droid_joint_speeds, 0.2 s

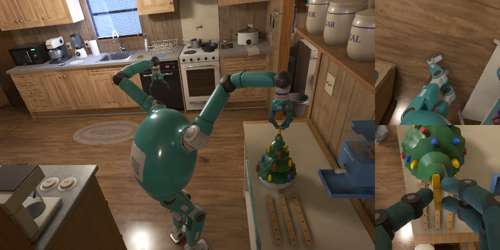R joints 147 18 94 90 54 100 136, 382 -475 346, 3 -2 -100, 78 -62 4, 8, tips 0 -13 145, 12 12 147, -12 12 147. L joints 75 146 -54 111 -52 93 -33, 237 524 270, 0 0 -100, 89 -46 0, 126, tips 0 75 145, 12 -74 147, -12 -74 147. Torso joints 434. Base. Camera -457 -1080 1000, 41 74 -53, 83 -55 -12

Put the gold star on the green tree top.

[0.15, -0.07, -0.16, 0.01, -0.16, 0.17, -0.04, 0.80, 0.000, -0.054, 0.001, 0.000, 0.047, 0.000, 0.000, 0.052, 0.000, 0.00, 0.00, 0.00, 0.00, 0.00, 0.00, 0.00, 0.00, 0.000, 0.000, 0.000, 0.000, 0.000, 0.000, 0.000, 0.000, 0.000, 0.001, 0.000, 0.000, 0.00]
